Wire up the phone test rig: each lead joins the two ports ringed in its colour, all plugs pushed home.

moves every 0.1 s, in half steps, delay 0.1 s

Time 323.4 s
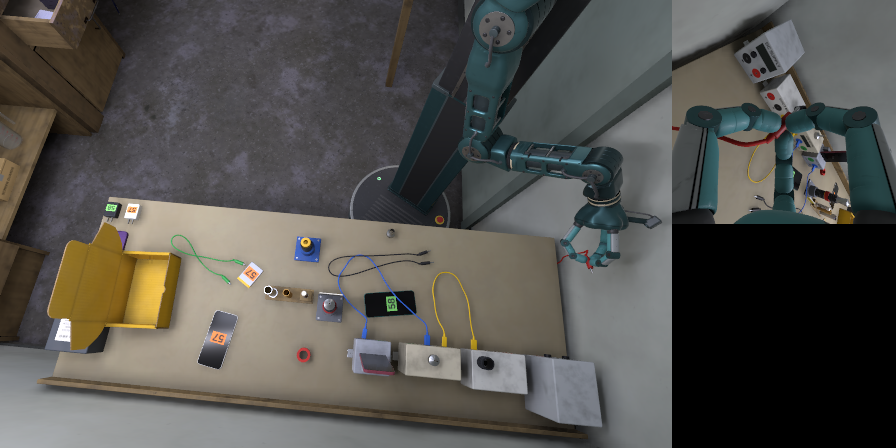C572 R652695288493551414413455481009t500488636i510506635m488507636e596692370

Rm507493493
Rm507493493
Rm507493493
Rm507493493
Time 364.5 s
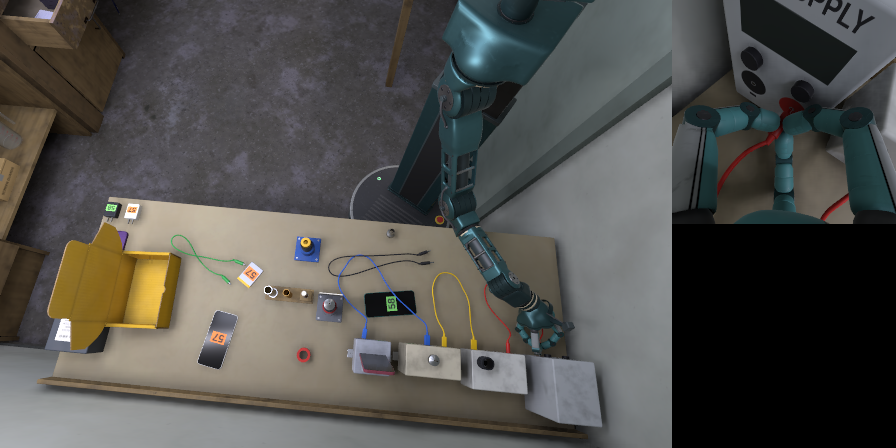C572 R648756237525551418404522484007t500486636i507504635m488507636e593734343

R500498496t500505497i497499498m506495495
R500498496m506494495
Rt500506496i497498498m507493494
Rm507493494
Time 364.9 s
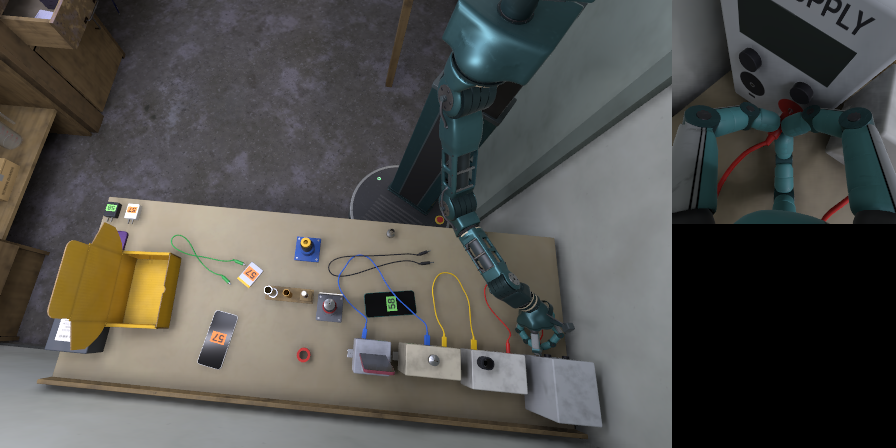C572 R648756236525551418404522484006t500487636i506503633m488507636e593734343

Rt500503498i499499499m504497497
R502500500t500499500i500500501m501500500
Ri501501501m499501500
Rt500498500i502501501m498501500
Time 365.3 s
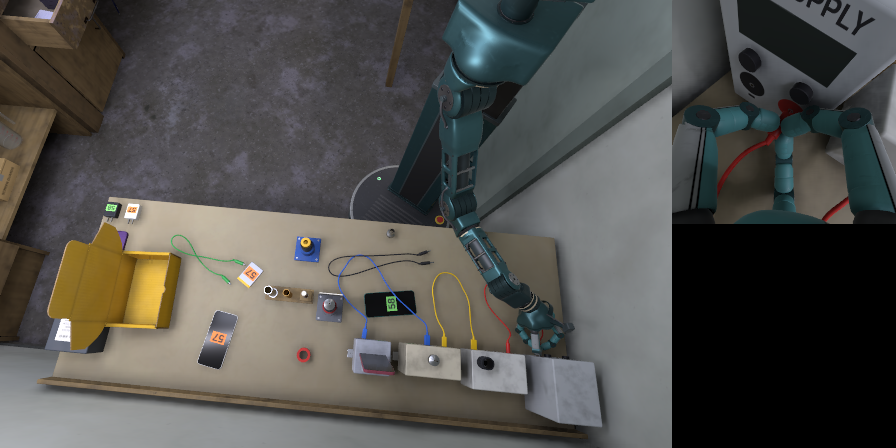C572 R648757236525551418404522484007t500486636i505503633m488507636e593734343

R500500500498500502500t500498500i503502500m498501500
R500500502496500506500t500496500i504502500m497502500
R502502504494502510500t500495500i509505501m495503500
R502502502490504514500i509505502m497502500
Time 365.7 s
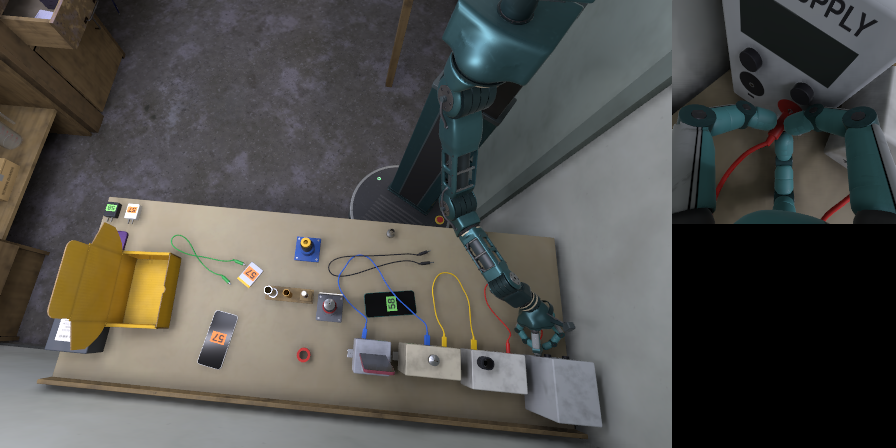C572 R648756236523550416403518484014t500482636i509505634m485509636e593734343

R500502502487504520500i507504502
R500502502485504525500i505503502
R502504504483504527500i504502502
R502504504481506529500i501501501
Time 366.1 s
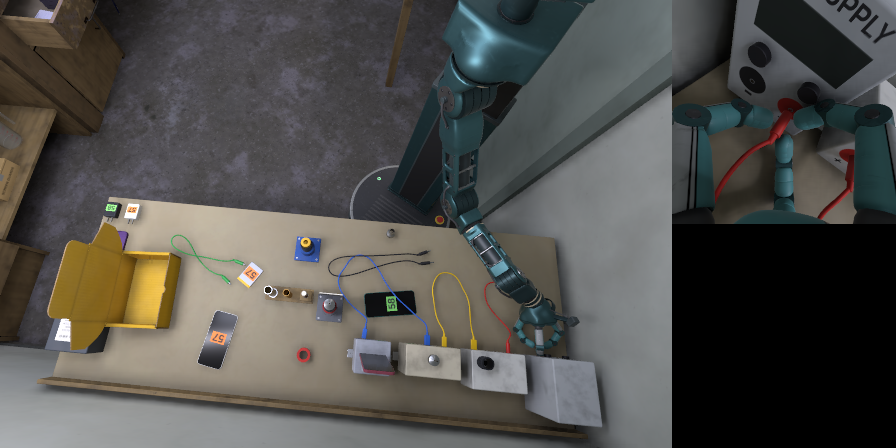C572 R648757237513544411401502486024t500479636i517510636m483510636e595735345

R502504504481506529500
R502502502481506529500
R500504502481506529500
R500504504483506529500
